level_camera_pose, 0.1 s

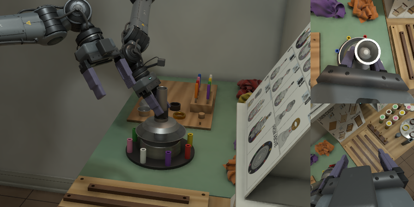R -90 364 950, 49 77 -42, -65 0 -76, 94. L 37 554 1258, 56 78 -27, -43 0 -90, 45. Camera 1561, 1 39 92, 100 -2 0
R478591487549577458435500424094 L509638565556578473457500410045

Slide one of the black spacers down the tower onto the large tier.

R478591488 L509640565556578473457500410035
